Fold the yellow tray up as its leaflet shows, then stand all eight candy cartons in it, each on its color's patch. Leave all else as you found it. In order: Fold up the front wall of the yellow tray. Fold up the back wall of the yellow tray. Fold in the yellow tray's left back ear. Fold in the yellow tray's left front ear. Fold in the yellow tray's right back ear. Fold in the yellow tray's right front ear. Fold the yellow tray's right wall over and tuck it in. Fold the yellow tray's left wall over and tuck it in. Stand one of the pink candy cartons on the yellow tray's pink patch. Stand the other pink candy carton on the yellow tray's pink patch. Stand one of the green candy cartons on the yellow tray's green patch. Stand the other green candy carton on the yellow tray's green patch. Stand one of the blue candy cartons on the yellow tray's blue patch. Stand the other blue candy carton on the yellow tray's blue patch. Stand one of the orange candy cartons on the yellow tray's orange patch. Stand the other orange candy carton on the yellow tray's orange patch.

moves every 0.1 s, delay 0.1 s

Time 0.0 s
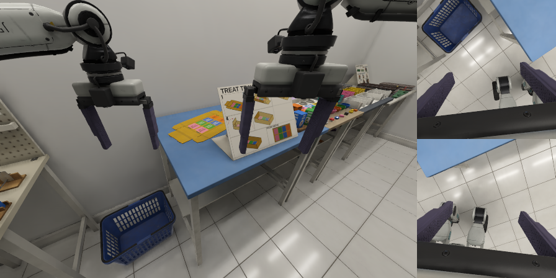C532 R535549314500600500600500499128e596494271 L444558331500600500600500499128e395502276

hold
R500498500 L500498500
R500494500e500494500 L500494500e500494500
R500488500e500488500 L500488500e500488500
R500483500e500483500 L500483500e500483500
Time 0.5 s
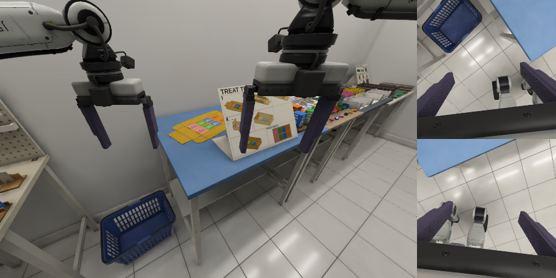C532 R535548314500600500600500499128e596495271 L444558331500600500600500499128e395503276

R500479500e499480500 L500479500e500480500
R500474500e499478500 L500474500e501478500
R500476500e499478500 L500476500e501478500
R500479500e500479500 L500479500e500479500
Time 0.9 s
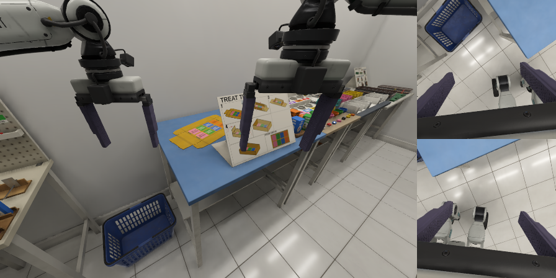C532 R535547314500600500600500499128e596495271 L444556331500600500600500499128e395503276

R500480500e500479500 L500480500e500479500
R500480500e500479500 L500479500e500479500
R500479500e500479500 L500479500e500479500
R500479500e500479500 L500479500e500479500
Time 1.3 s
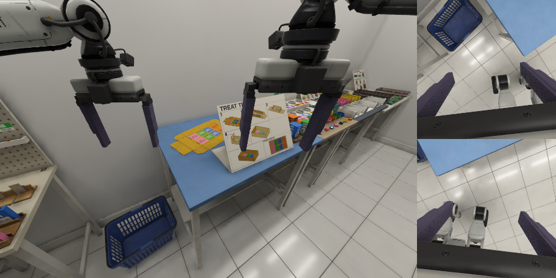C532 R535547314500600500600500499128e596495271 L444556331500600500600500499128e395503276

R500479500e500479500 L500479500e500479500
R500480500e500479500 L500480500e500479500
R500480500e500480500 L500480500e500480500
R500481500e500481500 L500481500e500481500
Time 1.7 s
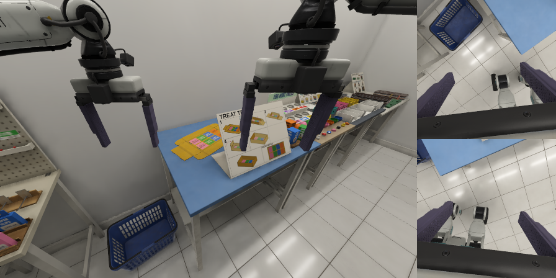C532 R535547314500600500600500499128e596495271 L444556331500600500600500499128e395502276

R500481500e500481500 L500481500e500481500
R500481500e500481500 L500481500e500481500
R500481500e500481500 L500481500e500481500
R500481500e500481500 L500481500e500481500
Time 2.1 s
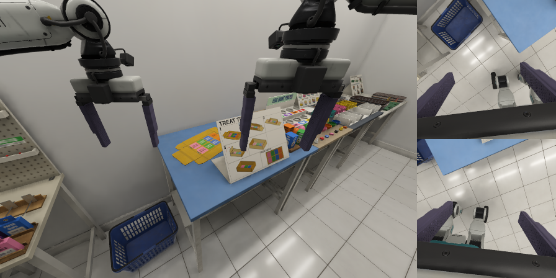C532 R535547314500600500600500499128e596494271 L444556331500600500600500499128e395501276

R500483500e501481500 L500483500e499481500
R500487500e502482501 L500487500e498482500
R500492500e502488501 L500492500e499488500
hold
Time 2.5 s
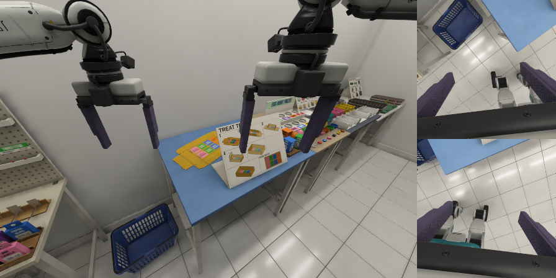C532 R535549314500600500600500499128e596495271 L444558331500600500600500499128e395503276

R500500500
hold
L500499500
hold
hold
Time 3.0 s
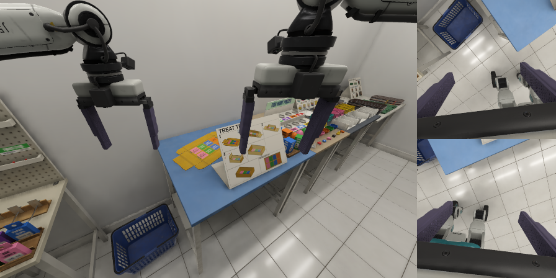C532 R535549314500600500600500499128e596495271 L444558331500600500600500499128e395502276

R498500499499501501500
R494502497498502503500
R488504495497503506500
R484505492496505508500
R479505490494508510500e503503500
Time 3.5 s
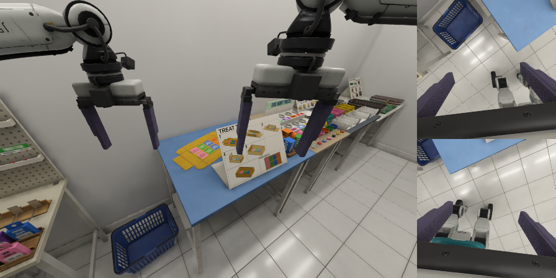C532 R532550312495600497600505496128e597496272 L444558331500600500600500499128e395502276

R474504487491510513500e504504500
R469502485489512515500e505507502
R465500483487515517500e506509503
R461496482484517518500e507510503
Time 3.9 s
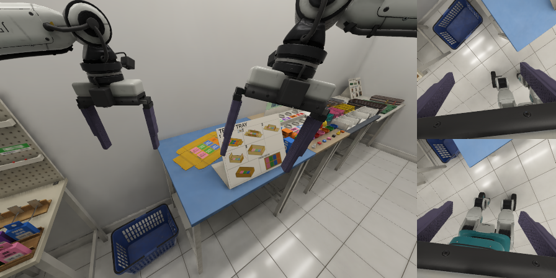C532 R521551307476596488596521480128e598498272 L444558331500600500600500499128e395502276

R459490482480520519500e508511503
R458483484476522520500e509513503
R458477487472524520500e509514502
R459471492468527520500e510515502
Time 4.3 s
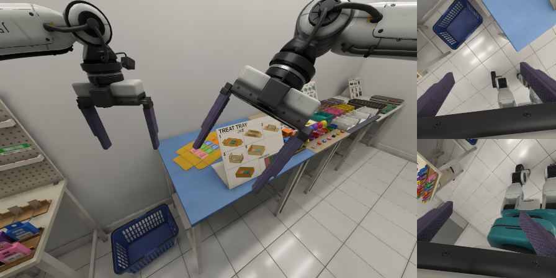C532 R503548300445579474576535445128e601502274 L444558331500600500600500499128e395502276

R462465500463529520500e511517502
R468460509458529519500e511518502
R475459520454530518500e511518501
R482461532450531518500e512518499
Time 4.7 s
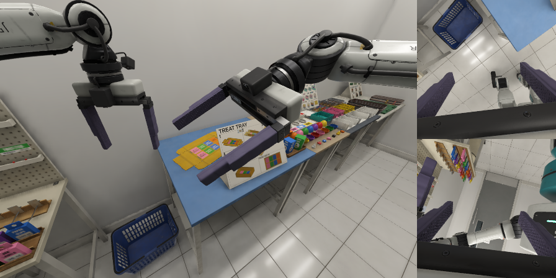C532 R488535299417548470541515410128e605509274 L444558331500600500600500499128e395502276

R491468544445531517500e512520499
R501478554441530517500e512521499
R510491561438529517500e512519497
R517507564436528516500
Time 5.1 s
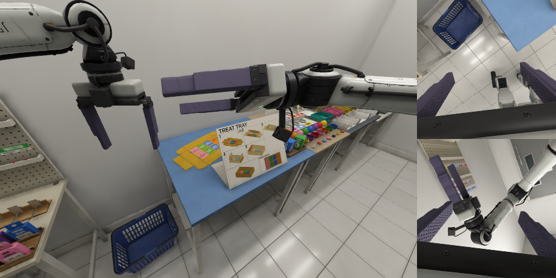C532 R483519318400503498499437422128e610516274 L444558331500600500600500499128e395502276

R520521562435526516500
R519532555436525516500
R517544545436523514500
R517556532435522513500
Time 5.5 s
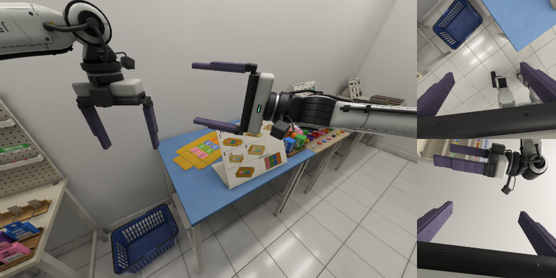C532 R490525341407496535504400498128e614524273 L444558331500600500600500499128e395502276

R516563517437522511500e500514504
R514558506444522506500e497511506
R512544501455521501500
R510530498464520497500
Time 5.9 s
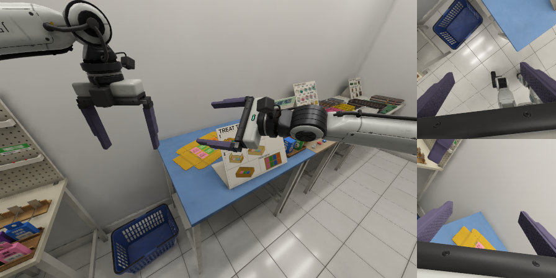C532 R498552353423531556538451578128e613528275 L444558331500600500600500499128e395502276

R512523493468520496500
R514520487470520495500e487488508
R515518482471519494500e487492509
R516515478473519493500e487491508
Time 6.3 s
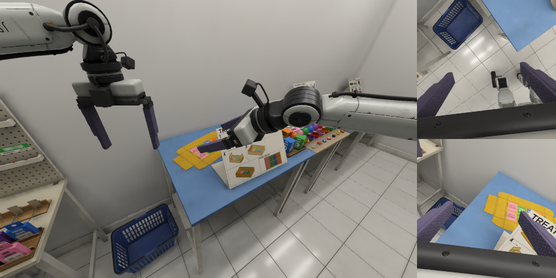C532 R502563351440559554559487580128e608524279 L444558331500600500600500499128e395502276

R517512474476518492500e487490507
R518509472478518491500e488490506
R519505471480517491500e489491505
R520503472483515490500e489493505
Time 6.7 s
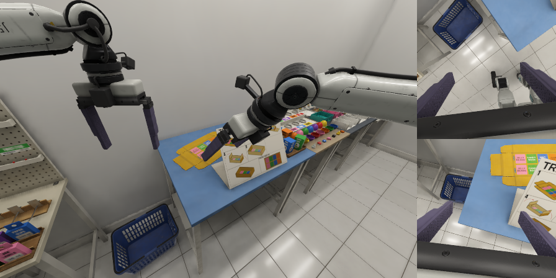C532 R510569338463585538581510557128e603520282 L444558331500600500600500499128e395502276

R523501476485513489500e491494504
R526500481487510489500e494496503
R528499485488506490500e497499502
R528499488489504491500e499501501
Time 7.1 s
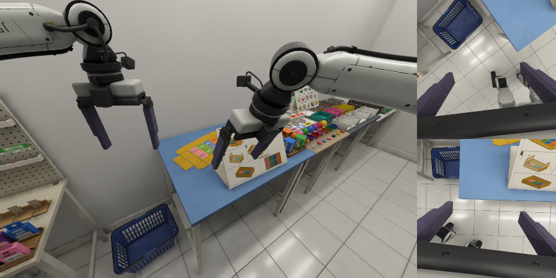C532 R520569328483596523592508537128e600517283 L444558331500600500600500499128e395502276

R526498490490503492500e500501500
R523497491491502493500e500501500
R519497492492501495500e500501500
R515497493494501496500e500502501
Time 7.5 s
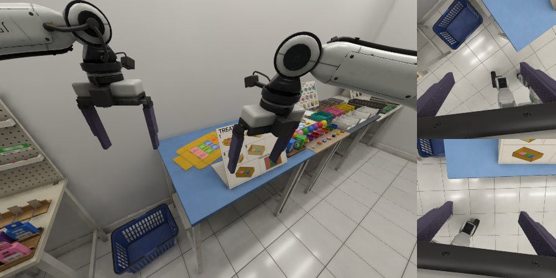C532 R531568323495600508595502532128e600518283 L444558331500600500600500499128e395502276

R511498495496501496500e499500501
R507499496497500497500
R503499498498500499500
hold
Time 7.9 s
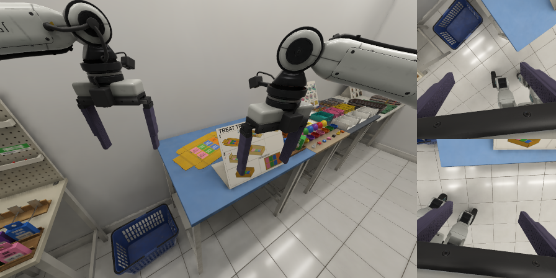C532 R536568320499600501595500531128e600518283 L444558331500600500600500499128e395502276

R501500500
hold
hold
hold
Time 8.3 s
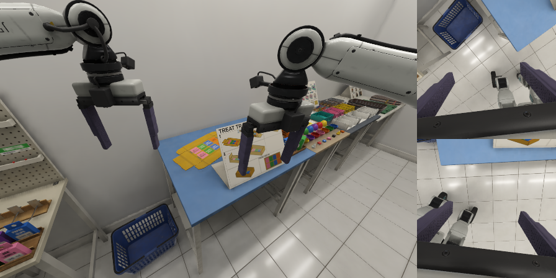C532 R537567320500600500595500531128e600518283 L444558331500600500600500499128e395502276

L501501500500499499500
L504502498499498498500
L508503496498497496500
L513503495497496493500
L517504493496494491500
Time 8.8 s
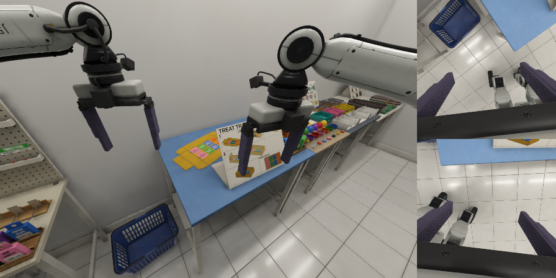C532 R537567320500600500595500531128e600518283 L446559330503600499600497502128e394503276

L520504491495492490500
L524503489494490488500e494505498
L527501487492488485500e493506498
L530499486490486484500
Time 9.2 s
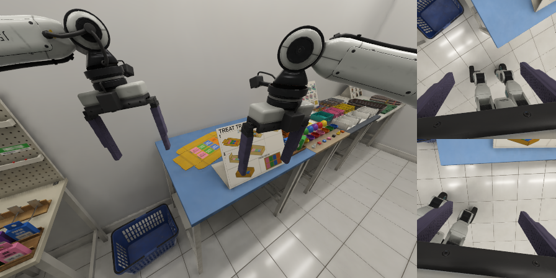C532 R537567320500600500595500531128e600518283 L455560326519598493597482514128e392505276

L533496485488485483500
L535491484485483481500
L535486484482481480500
L535479485479480480500
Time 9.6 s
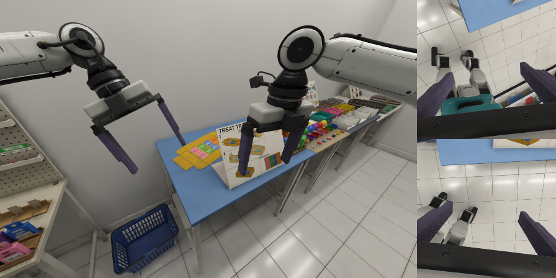C532 R537567320500600500595500531128e600518283 L467559321542589484586466537128e389510275

L534473487475479480500
L532468490471478479500e489512495
L528462494467477478500
L523457498463477478500
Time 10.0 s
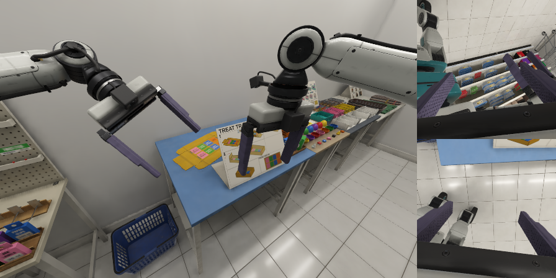C532 R537567320500600500595500531128e600518283 L484547314576560475552466578128e384516274

L516453504459478478500
L508451512456479478500
L500451519452481478500
L492453526448483477500
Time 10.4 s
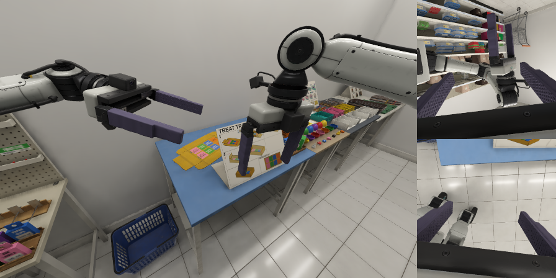C532 R537567320500600500595500531128e600518283 L491530315595523479520504598128e378523271

L483458532445485476500
L475465538443488475500
L468473540442491474500
L462481539443493473500
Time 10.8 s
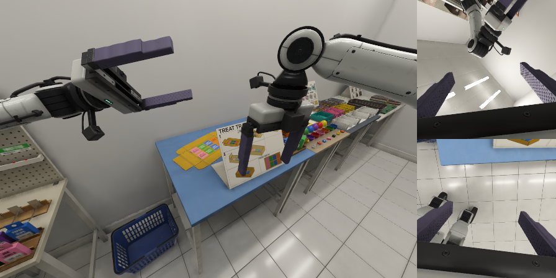C532 R537567320500600500595500531128e600518283 L487510327598482503511572568128e373530266

L458486533445496472500
L457490525449499470500
L457493516453501470500e487504471
L459495508456503469500e488501469
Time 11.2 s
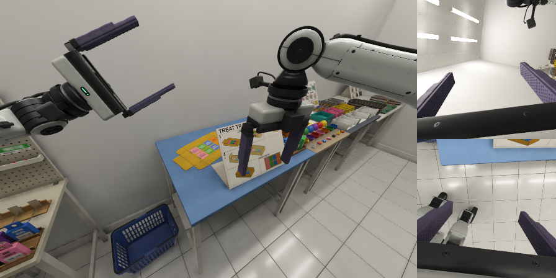C532 R537567320500600500595500531128e600518283 L467502344582460541549586486128e367535256

L461497502459505468500e489504468
L465503498460506468500e491505468
L470509497461507468500
L481518498462506472500
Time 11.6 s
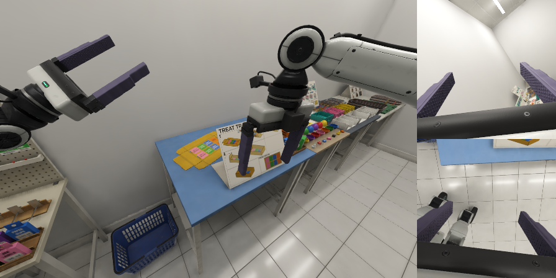C532 R537567320500600500595500531128e600518283 L450502346566460563575529440128e362536242

L500534505466505487500
L523548515477503512500
Re500500499 L536553522489504534500e508484532
L539553520499507544500e512479539
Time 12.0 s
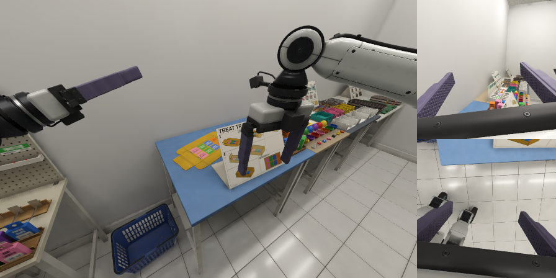C532 R537567320500600500595500531128e600518283 L450516348565484574573485433128e361537239

L536552513503511546500
L529549508504513545500
L523546504504516543500
L518542499503518540500
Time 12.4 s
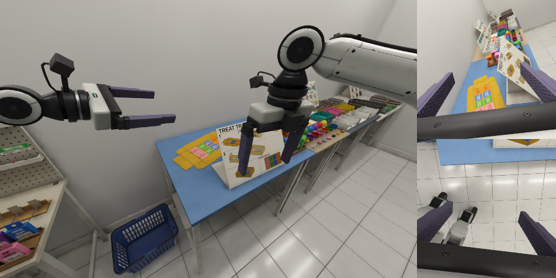C532 R537567320500600500595500531128e600518283 L466538354571529564556533424128e368529256

L513538495502519538500
L509533493502521535500
L506529490501522532500
L503525488500522529500
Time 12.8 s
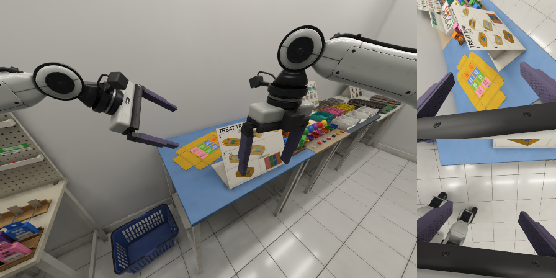C532 R537567320500600500595500531128e600518283 L472555353560565546504555417128e378523270

L501520486500522527500
L500516485499522525500
L499513485497522522500
L498510485496521520500
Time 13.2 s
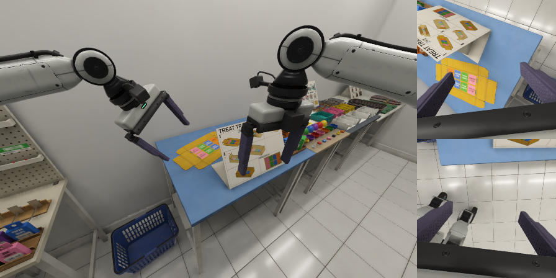C532 R537567320500600500595500531128e600518283 L473564347541587529454547424128e389517279

L497507485496520518500
L497505485496518516500e520496512
L497503486496517514500e518498511
L497501488496515512500e517498509
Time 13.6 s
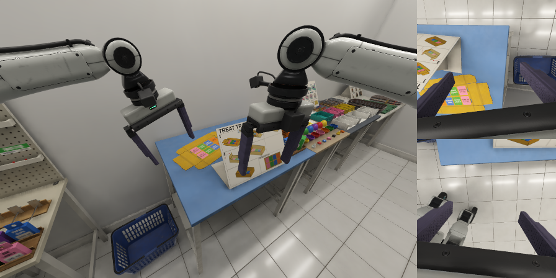C532 R537567320500600500595500531128e600518283 L472568340521597514423525442128e398514285

L498500489496514510500
L498499490496512509500
L498498491496510507500
L498499493497508506500
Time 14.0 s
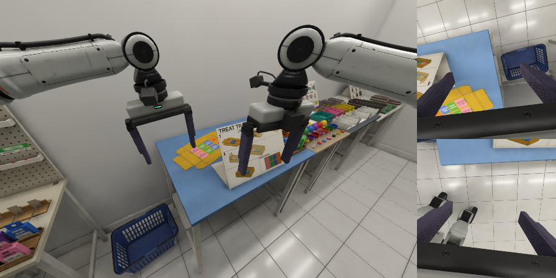C532 R537567320500600500595500531128e600518283 L471568335507600505409508459128e405513289

L498499495498506504500
L499499497498504503500
L500499498
hold
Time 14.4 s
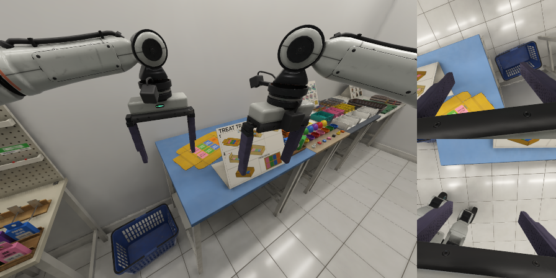C532 R537567320500600500595500531128e600518283 L470567333501600500405501469128e409512290

hold
hold
B500500496
B500500485
R500500500 B500500470
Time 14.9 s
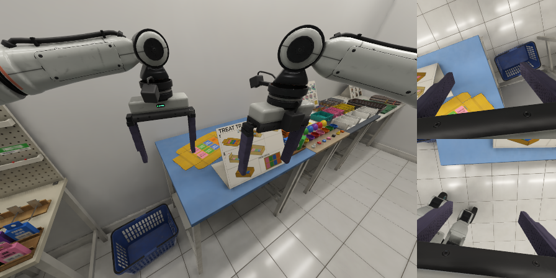C532 R537567320500600500595500531128e600518283 L470567332500600500405500469128e409512290

R501500500 B500500455
L502500500 B500500444
R502500500 L502500500500501501500 B500500436
B500500431
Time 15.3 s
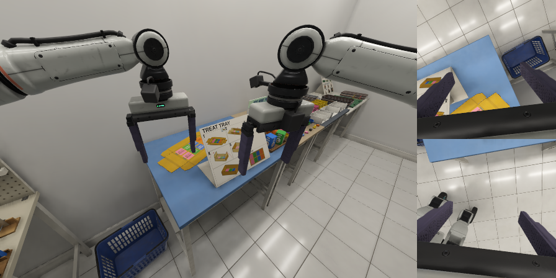C532 R537567320500600500595500531128e602518281 L470567332500600500405500469128e411512292

L500500500500500500500 B500500429
R500500499 B500500431
B500500436
B500500445
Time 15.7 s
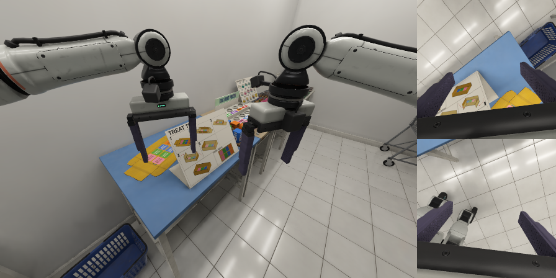C532 R537567320500600500595500531128e602518280 L470567332500600500405500469128e412512292

R499500500 B500500456
B500500470
L499500500 B500500485
R498500501 L498500500 B503500494
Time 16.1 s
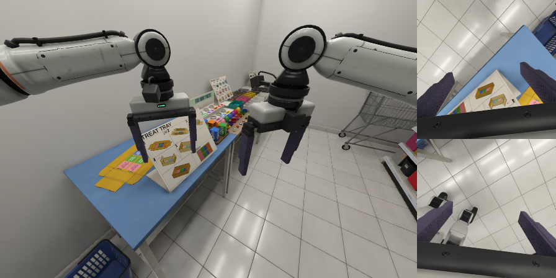C532 R537567320500600500595500531128e600518283 L470567332500600500405500469128e409512290

B510500494
B520500487
B530499479
B539499473
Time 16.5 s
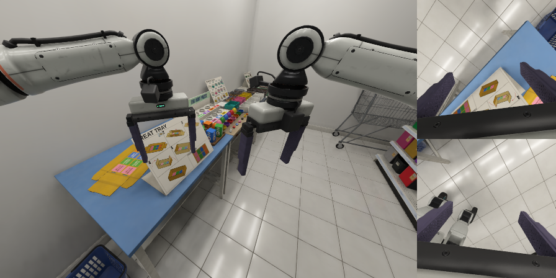C532 R537567320500600500595500531128e601518285 L470567333500600500405500469128e410512293

R501501501 B547499468
B554498463
L501501501 B559498459
B563498456
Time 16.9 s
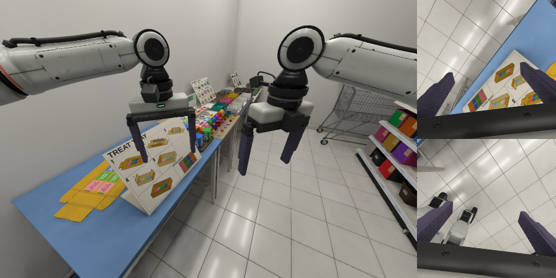C532 R537567320500600500595500531128e600518284 L470567332500600500405500469128e410512290

R501500500 B566497455
B567497454
B566497454
B564497456
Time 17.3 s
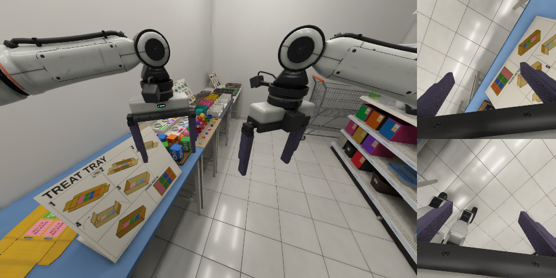C532 R537567320500600500595500531128e600518283 L470567332500600500405500469128e410512290

B561497458
B556498461
B550499466
B542499471
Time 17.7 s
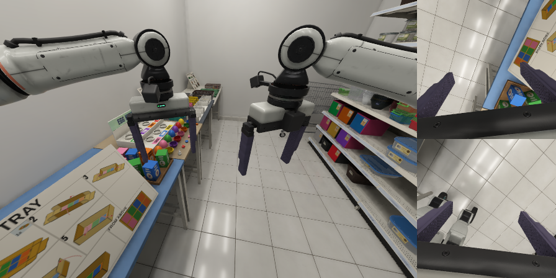C532 R537567320500600500595500531128e600518283 L470567332500600500405500469128e409512290

L499499499 B534499477
B524499483
R499499499 L499499499 B515500489
B506500496
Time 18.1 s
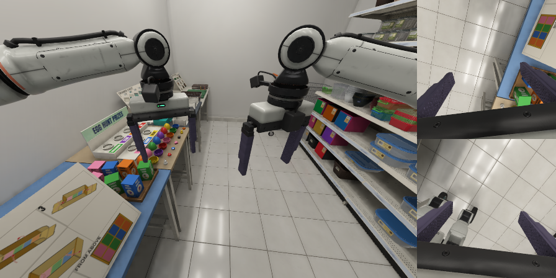C532 R537567320500600500595500531128e600518283 L470567332500600499405500469128e409512290

B502500504
B502500512
B505501519
B508501526
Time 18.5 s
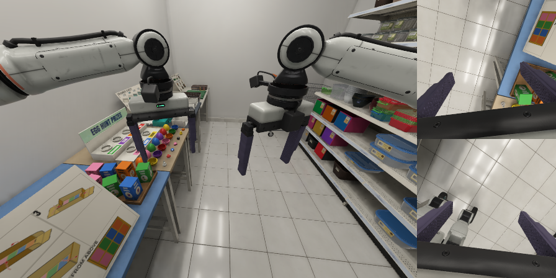C532 R537567320500600500595500531128e600518284 L470567332500600500405500469128e409512290

R499501501 B510500533
L499500500 B511500539
B513500546
R499500500 B515501552
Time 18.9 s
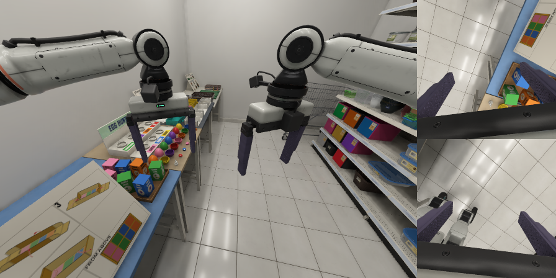C532 R536567320500600500595500531128e598518286 L470567332500600500405500469128e408512289

B516501558
B518501562
L499500499 B519501567
L499500500500499500500 B520501571
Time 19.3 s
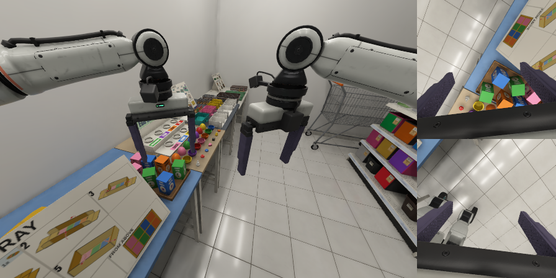C532 R536567320500600500595500531128e600518284 L470567332500600500405500469128e409512290

B521501575
R499499500 B522502578
B522502580
R499500500 B522502581
